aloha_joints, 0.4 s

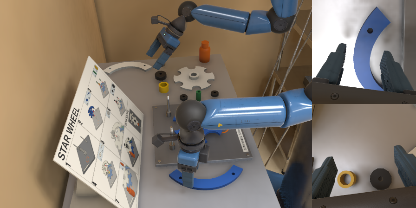R joints 21 -14 111 23 -64 143, 471 -278 967, 62 14 -77, 22 -98 0, 90. L joints 2 -7 101 0 -95 157, 394 227 897, 0 0 -100, -36 -93 0, 55. Torso joints 832. Base. Camera 473 755 1611, 0 -76 -65, -100 5 -7
[0.036, -0.114, 1.764, -0.002, -1.654, 2.736, 0.58, 0.358, -0.242, 1.938, 0.403, -1.122, 2.495, 0.96, 0.832, 0.000, 0.000, 0.000]

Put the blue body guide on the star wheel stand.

[0.047, -0.126, 1.672, -0.002, -1.550, 2.725, 0.58, 0.359, -0.242, 1.938, 0.404, -1.122, 2.494, 0.96, 0.832, 0.000, 0.000, 0.000]
